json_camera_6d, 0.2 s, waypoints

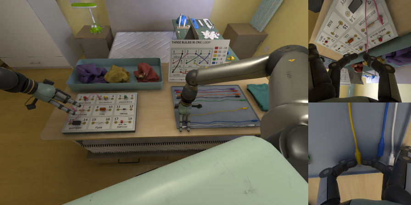R 175 91 774, 0 62 79, 5 79 -62, 8, tips 0 -15 129, 23 99 132, 0 11 130, -23 99 132. L -436 -21 614, 34 26 90, -71 -56 43, 11, tips 0 18 143, 23 -100 131, 0 -12 144, -23 -100 132. Base. Head -19 54. Camera 686, 0 -58 -81
{"right": {"position": [0.175, 0.091, 0.774], "rotation": [0.999, -0.037, 0.027, 0.046, 0.786, -0.617], "gripper": 0.008, "thumb": [0.000, -0.015, 0.129], "index": [0.023, 0.099, 0.132], "middle": [0.000, 0.011, 0.130], "ring": [-0.023, 0.099, 0.132]}, "left": {"position": [-0.436, -0.021, 0.614], "rotation": [-0.617, 0.787, 0.008, -0.708, -0.560, 0.430], "gripper": 0.011, "thumb": [0.000, 0.018, 0.143], "index": [0.023, -0.100, 0.131], "middle": [0.000, -0.012, 0.144], "ring": [-0.023, -0.100, 0.132]}, "base": [0.000, 0.000, 0.000], "head": [-0.323, 0.944]}

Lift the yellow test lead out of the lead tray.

{"right": {"position": [0.175, 0.091, 0.774], "rotation": [0.999, -0.037, 0.027, 0.046, 0.785, -0.617], "gripper": 0.000, "thumb": [0.000, -0.012, 0.127], "index": [0.023, 0.094, 0.136], "middle": [0.000, 0.007, 0.128], "ring": [-0.023, 0.092, 0.138]}, "left": {"position": [-0.349, -0.010, 0.631], "rotation": [-0.747, 0.650, 0.144, -0.511, -0.698, 0.501], "gripper": 0.023, "thumb": [0.000, 0.022, 0.145], "index": [0.023, -0.103, 0.129], "middle": [0.000, -0.019, 0.147], "ring": [-0.023, -0.103, 0.129]}, "base": [0.000, -0.001, 0.001], "head": [-0.321, 0.944]}
